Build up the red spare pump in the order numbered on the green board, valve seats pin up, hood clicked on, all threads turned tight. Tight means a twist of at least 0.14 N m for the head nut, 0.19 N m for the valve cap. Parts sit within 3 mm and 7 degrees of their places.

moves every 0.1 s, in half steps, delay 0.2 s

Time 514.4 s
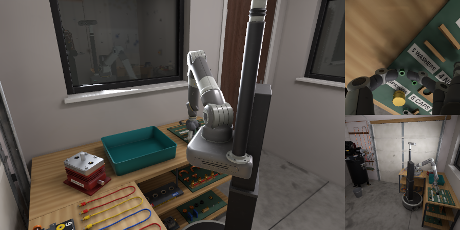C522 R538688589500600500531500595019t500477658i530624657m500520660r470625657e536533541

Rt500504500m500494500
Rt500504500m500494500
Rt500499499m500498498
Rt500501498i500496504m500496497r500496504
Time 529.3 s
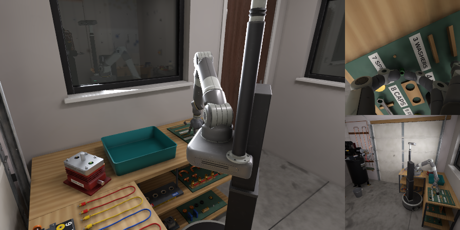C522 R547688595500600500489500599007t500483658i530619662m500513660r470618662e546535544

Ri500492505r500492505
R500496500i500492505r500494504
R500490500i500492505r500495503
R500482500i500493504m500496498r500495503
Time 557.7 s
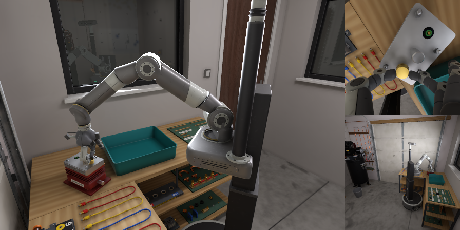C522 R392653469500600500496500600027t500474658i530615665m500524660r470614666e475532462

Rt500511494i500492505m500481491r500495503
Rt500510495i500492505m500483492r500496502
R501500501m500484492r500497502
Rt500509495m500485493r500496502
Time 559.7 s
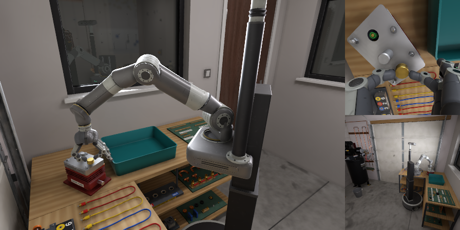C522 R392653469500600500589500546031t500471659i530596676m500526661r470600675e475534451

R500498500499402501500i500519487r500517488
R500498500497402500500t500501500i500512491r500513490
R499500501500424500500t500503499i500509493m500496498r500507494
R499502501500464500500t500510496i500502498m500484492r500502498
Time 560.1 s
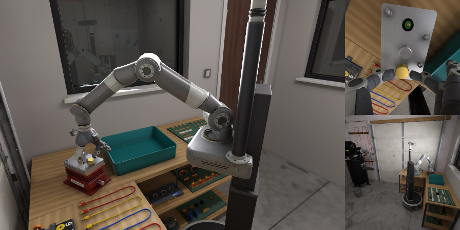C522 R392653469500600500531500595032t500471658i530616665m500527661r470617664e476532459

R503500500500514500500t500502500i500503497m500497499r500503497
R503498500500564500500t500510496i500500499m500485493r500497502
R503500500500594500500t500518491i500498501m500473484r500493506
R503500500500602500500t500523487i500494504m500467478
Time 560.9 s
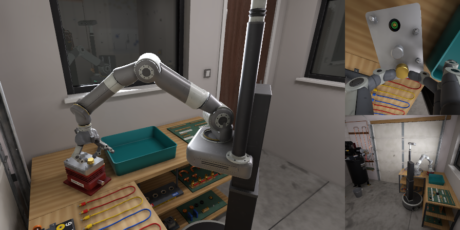C522 R392653469499600500571501571027t500473658i530610669m500523660r470616665e476533454

R500500500500576500500t500509496i500501499m500487494r500498501
R500500500500532500500t500500499m500499500r500505497
R500502500500482500500t500498500m500501500
R500502500500434500500t500497500m500503500
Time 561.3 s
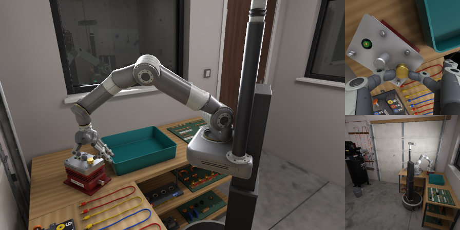C522 R392653469500600500600500508027t500473659i530608670m500523660r470607670e475535448

R499500501500408500500t500497500
R499498501500402500500t500498500i500500501
R500500500500402500500t500499500i500507496r500505496
R500500500500400500500t500501500i500511492m500501500r500509493
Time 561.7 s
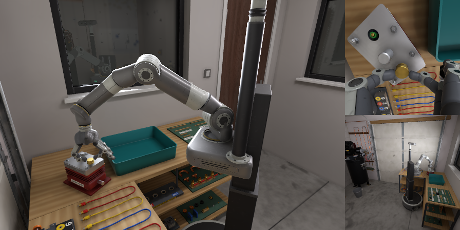C522 R392653469500600500589500546031t500471658i530608670m500525660r470613667e475534451

R499498501500400500500i500512490r500509492
R499498501500402500500i500509492r500507494
R500500500500424500500t500501500i500507494m500499500r500505496
R500500500500464500500t500507497i500502499m500490496r500500501
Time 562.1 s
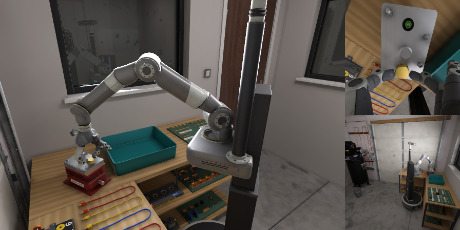C522 R392653469500600500531500595032t500470658i530618663m500526660r470620661e476533459

R501500501500514500500t500504500i500503498m500497500r500501499
R503500500499564499500t500506497i500499501m500491496r500499501
R503500500499594499500t500515493i500497503m500478489r500497502
R501502501500602500500t500522487i500493506m500467478r500495504
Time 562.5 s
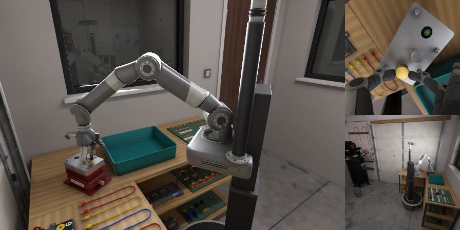C522 R392653469500600500503500600028t500472658i530623658m500523659r470623659e476532461

R501500501500602500500i500491508r500492506
R500502500501600499500t500522488i500492507m500468480r500492506
R500502500501600499500t500520489i500492506m500471483r500492506
R500502500501600499500t500517491i500494504m500474485r500492505e499510469
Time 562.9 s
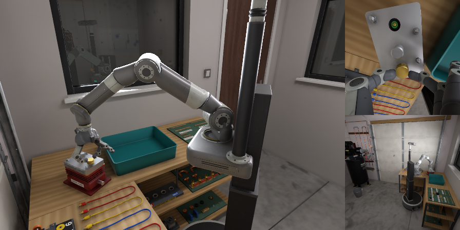C522 R392653469500600499571501570027t500473658i530618663m500524660r470617663e475533454

R500502500501576499500t500509496i500499501m500486494r500498501
R501502501500532500500t500499500i500504497m500499500r500504497
R501502501500482500500t500498500m500501500
R501502501500434500500t500497500m500503500
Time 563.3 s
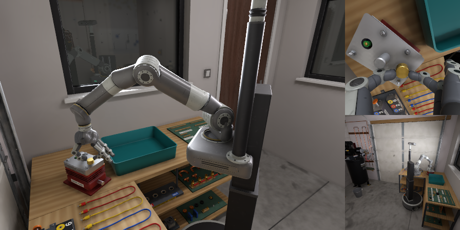C522 R392653469500600500600500507027t500473658i530610669m500524660r470608669e475535447

R500500500500408500500
R499498501500400500500
R499500501500400500500i500504497r500505496
R499500501500402500500t500500499i500507494r500508494
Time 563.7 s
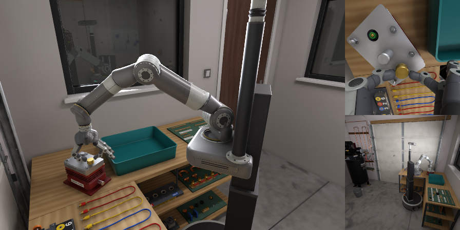C522 R392653469500600500589500545031t500471658i530615665m500526660r470614666e475534451

R500498500500402500500i500507494r500508493
R500498500500402500500t500501500i500505495r500506495
R500500500500424500500t500503499i500506495m500496498
R500500500499462499500t500510496i500503497m500485493r500498502
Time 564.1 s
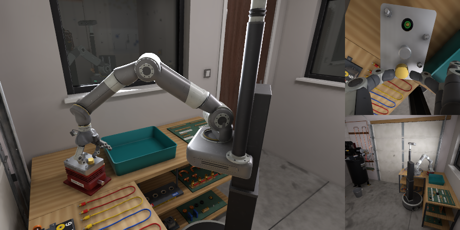C522 R392653470500600500532500595032t500471658i530619662m500526660r470621661e476533459

R500500500t500502499i500505495m500497499r500501499
R500500500500500500500t500510496i500501499m500486494r500497503
Rt500518491i500499501m500473485r500493506
Rt500523487i500495504m500466478
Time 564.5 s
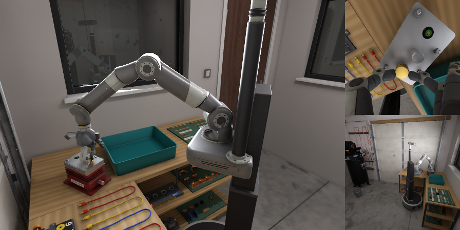C522 R392653469500600500496500600028t500472658i530619662m500523659r470622659e475533462

Ri500494505m500467478r500492506
R501502501500524500500t500523488i500493505m500468480r500492506
R501502501500566500500t500520489i500494504m500471483r500492505
R501502501500594500500t500519490m500473485r500492505
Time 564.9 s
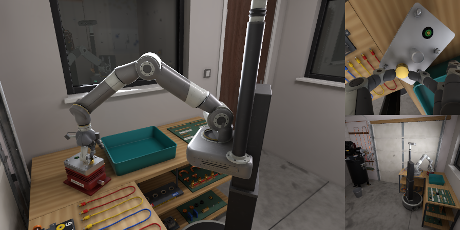C522 R392653469500600500496500600027t500473658i530615665m500523659r470615665e476532462

R501502501501602499500t500517491i500499500m500476487
R500502500501602499500t500515493m500478489r500493504
R500502500500602500500t500514493m500480490
R500502500500602500500t500513494m500481491r500494503e499508469
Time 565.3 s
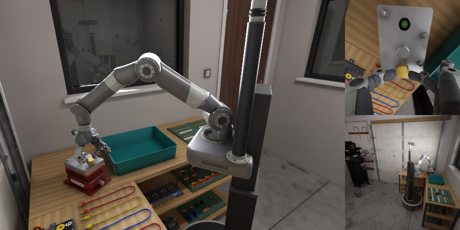C522 R392653469500600500555500583027t500473658i530604673m500523660r470606671e475533456

R500502500501602499500t500512494m500482491r500496502
R500502500501576499500t500506497i500503498m500491496r500499500
R500502500500532500500t500499500i500501500m500499500r500503499
R500502500500482500500t500498500m500501500
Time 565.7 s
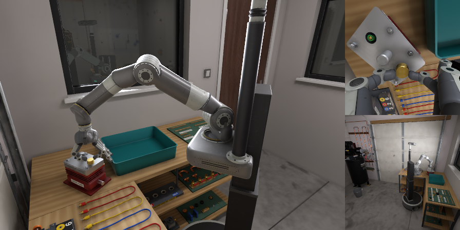C522 R392653469500600500598500519027t500473659i530602674m500524660r470600674e475535449

R501502501500436500500t500497500m500503500r500502499
R500502500500408500500i500502499r500501499
R499498501500400500500t500499500i500512492r500511492
R499498501500400500500i500515489r500515490
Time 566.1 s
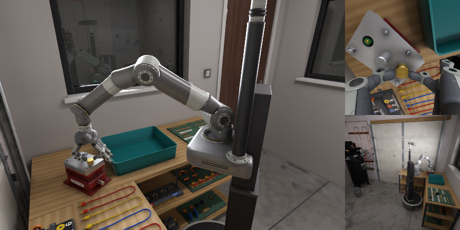C522 R392654469500600500596500528029t500472658i530602674m500524660r470602673e475535449

R499500501500402500500i500511492r500516489
R500500500500402500500i500514489r500512491
R500498500499402501500i500513490r500508493
R501500501499424501500t500501499i500511491m500499500r500505495
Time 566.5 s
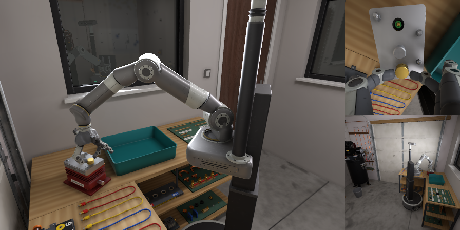C522 R392654469500600500549500587032t500470658i530611668m500526660r470616664e475533457

R500500503500464500500t500507497i500504497m500490496r500500501
R500500500499514499500t500504499i500503497m500497500r500502499
R501500499499564499500t500506498i500500499m500492497r500499501
R500500500500594500500t500514493i500498502m500479489r500494505e499502474
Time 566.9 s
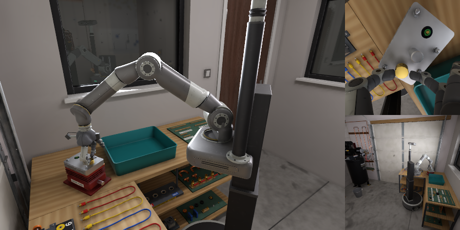C522 R392653470500600500496500600030t500471658i530623658m500524659r470623658e476532462

R500500500500602500500t500522487i500495504m500467478r500493506
R500500500500600500500t500523487i500493505r500492506
R500500500501600499500i500493505m500466478r500492506
R500500500501600499500t500521489i500495503m500469481r500492506
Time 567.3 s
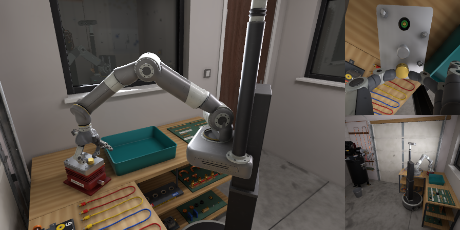C522 R392653469500600499556501583028t500473658i530618663m500524659r470619662e475533457

R500502500501600499500t500519490i500499501m500471483r500492505
R500502500500576500500t500510495i500502499m500484492r500498501
R501502501500534500500t500499500i500504497m500499500r500504497
R501502501501482499500t500498500m500501500
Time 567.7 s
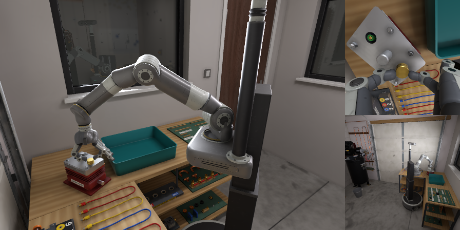C522 R392653469500600500598500520027t500473658i530605672m500524660r470610669e475535448

R500502503501434499500t500497500m500503500
R500500500500408500500m500503500
R500498500500400500500t500499500i500506496r500506496
R500498500500400500500i500511492r500508494
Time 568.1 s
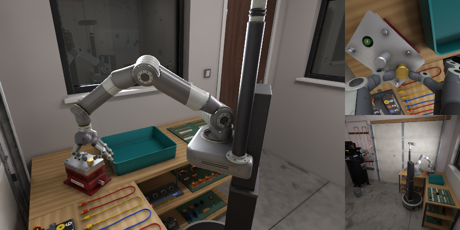C522 R392654469500600500596500528029t500472658i530609669m500524660r470613666e475535449

R499500501499402499500i500512491r500508494
R499500501499402499500i500509492r500505496
R500500500499402501500i500506495r500504496
R500498500499424501500t500501500m500499500
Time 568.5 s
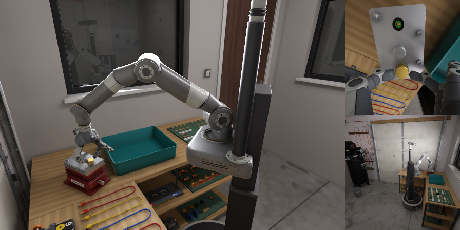C522 R392654469500600500549500587032t500471658i530618663m500526660r470620661e475533457

R501498501500464500500t500507497i500502498m500490496r500500499
R500500500500514500500t500504500i500503497m500497500r500504497e500500503
R500502500500564500500t500506498i500501499m500492497r500504497
R501500501500594500500t500515493i500499500m500479489r500501499
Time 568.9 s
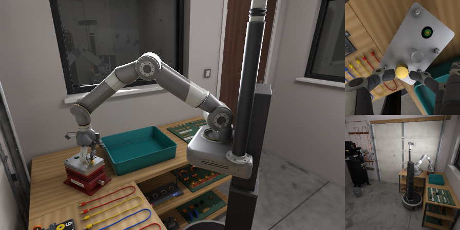C522 R392653469500600500496500600029t500472658i530622659m500524659r470620661e475532462

R501502501500602500500t500523487i500496503m500467478r500495504
R501502501500602500500i500493505r500492506
R501502501500600500500i500495504m500467479r500492506
R500502500501600499500t500521489i500497502m500469482r500492506
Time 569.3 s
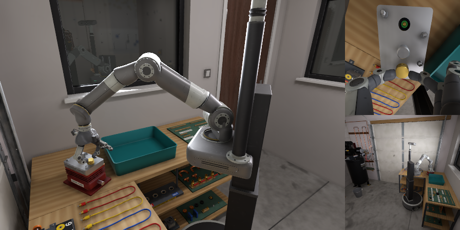C522 R392653469500600500564501577027t500473658i530615665m500524659r470619662e475533455

R500502500500600497500t500519490i500499500m500472484r500492505
R500502500499576499500t500510495m500485493r500498501
R500502500500534500500t500499500i500499501m500499500r500504497
R500502500501482499500t500498500i500498502m500501500
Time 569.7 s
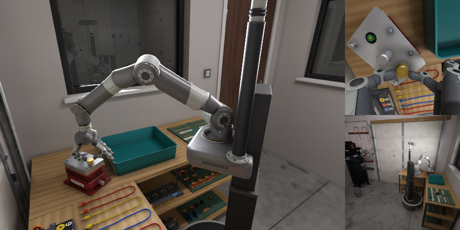C522 R392653469500600500598500520027t500473659i530609670m500524660r470610668e475535449

R501502501501434499500t500497500m500502500
R500502503500408500500i500501499
R500500500500402500500t500499500i500509493m500502500r500506496
R500498500500400500500i500508495r500508494
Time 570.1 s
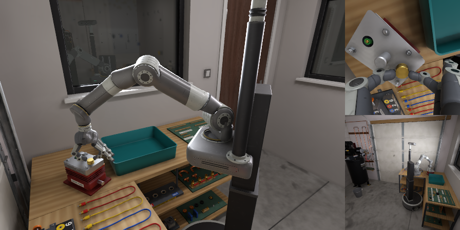C522 R392654469500600500596500528029t500472659i530607671m500524660r470614666e475535449

R500498500500400500500i500515489r500508494
R499500501499402501500i500511491r500505496
R499500501497402500500i500509492r500503497
R500500500500424500500t500503499i500505495m500497499e501498534
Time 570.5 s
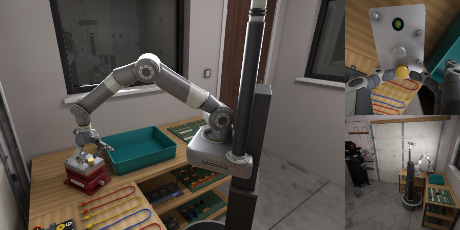C522 R392654469500600501549499587032t500471658i530614666m500526660r470621660e475533456

R500500500500464500500t500511495i500499501m500485493r500499501
R500498500500490500500t500503499i500502498m500496499r500501499
Rt500511495i500497503m500484493r500496503
Rt500520489i500492506m500471483r500494505
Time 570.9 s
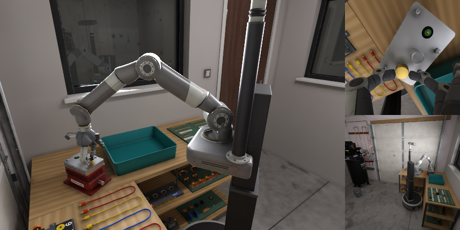C522 R392654469500600500496500600028t500472658i530623658m500524659r470624658e475532463

Rt500524486i500492506m500466477r500493506
Rt500522487i500492506m500468479r500494504
R501500501500524500500t500521489i500492505m500471483r500495504
R501500501500566500500t500519490i500492505m500474485r500495503
